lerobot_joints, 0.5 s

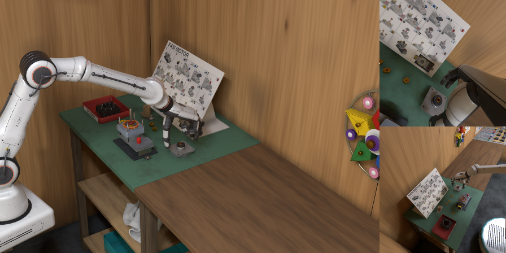R joints 17 21 95 3 30 -23, 727 -167 65, 2 -1 -100, 99 -17 2, 100, tips 21 5 177, 34 127 178, 9 127 178, -14 57 94, -30 55 85. Torso joints 366. Camera -600 -1577 1217, 61 62 -49, 72 -69 2
{"j1.pos": 17.3, "j2.pos": 21.4, "j3.pos": 95.3, "j4.pos": 3.1, "j5.pos": 29.6, "j6.pos": -23.3, "grip.pos": 74, "thumb_x.pos": 21.0, "thumb_y.pos": 5.5, "thumb_z.pos": 176.9, "index_x.pos": 33.9, "index_y.pos": 127.0, "index_z.pos": 178.2, "middle_x.pos": 8.7, "middle_y.pos": 127.4, "middle_z.pos": 178.2, "ring_x.pos": -14.2, "ring_y.pos": 56.7, "ring_z.pos": 93.9, "little_x.pos": -29.9, "little_y.pos": 55.1, "little_z.pos": 84.9, "t1.pos": 366.4}

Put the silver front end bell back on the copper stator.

{"j1.pos": 17.3, "j2.pos": 23.3, "j3.pos": 97.5, "j4.pos": 6.4, "j5.pos": 24.8, "j6.pos": -24.2, "grip.pos": 74, "thumb_x.pos": 21.1, "thumb_y.pos": 5.2, "thumb_z.pos": 176.9, "index_x.pos": 33.9, "index_y.pos": 127.2, "index_z.pos": 178.2, "middle_x.pos": 9.2, "middle_y.pos": 127.3, "middle_z.pos": 178.2, "ring_x.pos": -14.3, "ring_y.pos": 56.8, "ring_z.pos": 93.8, "little_x.pos": -29.5, "little_y.pos": 55.0, "little_z.pos": 85.0, "t1.pos": 366.5}
